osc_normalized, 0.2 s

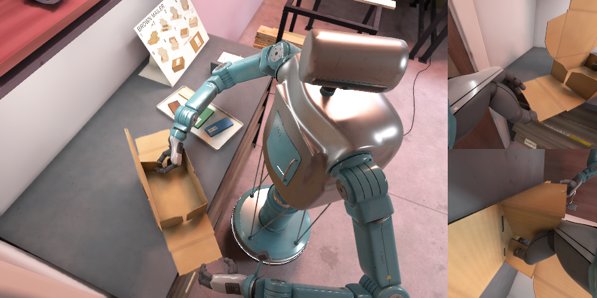R 553 -114 33, 83 5 -56, -15 98 -14, 0, tips 16 37 123, 21 50 125, 7 47 123. L 432 279 55, 9 -66 -75, -100 -7 -5, 56, tips 15 -11 125, 21 -82 126, 4 -82 125. Base. Camera 499 443 957, -19 -52 -83, -96 26 5

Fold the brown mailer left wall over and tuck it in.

[0.002, -0.014, 0.010, 0.153, 0.033, -0.003, 1.00, 0.000, 0.000, 0.000, 0.000, 0.000, 0.000, 0.000, 0.000, 0.000, -0.038, 0.003, 0.004, 0.000, 0.000, 0.000, -0.18, 0.000, 0.000, 0.000, 0.000, 0.000, 0.000, 0.000, 0.000, 0.000, 0.000, 0.000, 0.000]
